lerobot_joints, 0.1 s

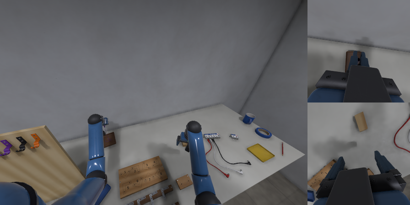R joints -10 29 97 0 -113 10, 610 -119 152, 22 4 -97, 0 -100 -4, 94. L joints 28 31 91 0 -81 0, 659 523 192, 58 31 -75, 47 -88 0, 11. Torso joints 610. Base. Camera 118 16 797, 83 15 -54, 18 -98 0
{"right_j1.pos": -10.3, "right_j2.pos": 29.1, "right_j3.pos": 96.5, "right_j4.pos": 0.1, "right_j5.pos": -112.8, "right_j6.pos": 10.3, "right_grip.pos": 100, "left_j1.pos": 27.9, "left_j2.pos": 31.3, "left_j3.pos": 90.8, "left_j4.pos": -0.2, "left_j5.pos": -80.8, "left_j6.pos": -0.1, "left_grip.pos": 12, "t1.pos": 609.6, "forward.pos": 0.0, "left.pos": 0.0, "turn_left.pos": 0.0}

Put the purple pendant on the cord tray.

{"right_j1.pos": -10.3, "right_j2.pos": 29.1, "right_j3.pos": 96.5, "right_j4.pos": 0.1, "right_j5.pos": -112.8, "right_j6.pos": 10.3, "right_grip.pos": 100, "left_j1.pos": 28.0, "left_j2.pos": 34.2, "left_j3.pos": 82.4, "left_j4.pos": 0.1, "left_j5.pos": -82.7, "left_j6.pos": -0.1, "left_grip.pos": 0, "t1.pos": 609.7, "forward.pos": 0.1, "left.pos": 0.0, "turn_left.pos": 0.0}
